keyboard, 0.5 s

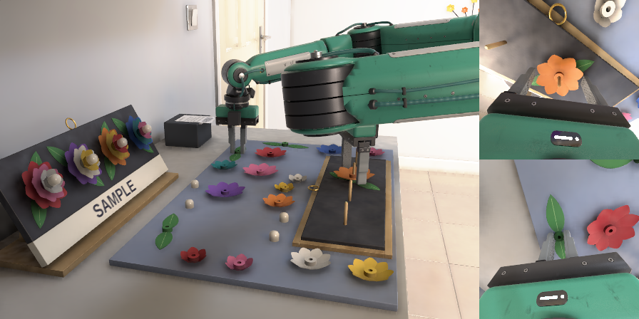R -12 392 1232, 0 100 -2, 98 0 -22, 18. L 248 366 973, 0 100 -1, -10 1 99, 90. Base. Camera 418, -1 33 95, 100 2 0

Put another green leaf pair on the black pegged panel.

R> d4 r19 s5 x4 L> r25 s1
